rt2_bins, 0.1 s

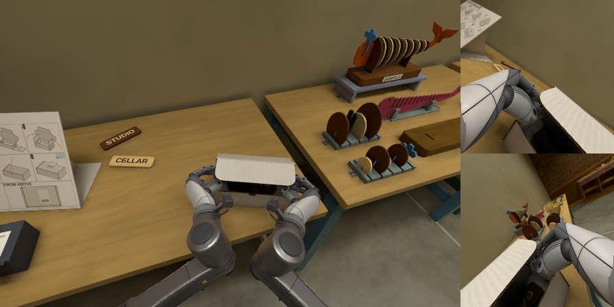R 547 -105 116, 88 30 -36, 36 -93 11, 1, tips 17 40 134, 26 59 136, 6 54 133, -11 55 130. L 546 112 117, 87 -32 -37, -39 -91 -12, 3, tips 16 -38 134, 25 -59 135, 8 -55 135, -12 -47 60. Base. Head 8 46. Camera 132 11 640, 69 10 -72, 14 -99 0

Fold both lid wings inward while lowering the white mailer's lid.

0 129 127 128 130 128 123 255 128 128 128 128 128 128 128 129 129 128 128 128 128 128 128 128 128 128 247 128 128 128 128 128 128 128 128 128 128 128 128 128 128 128 128 128
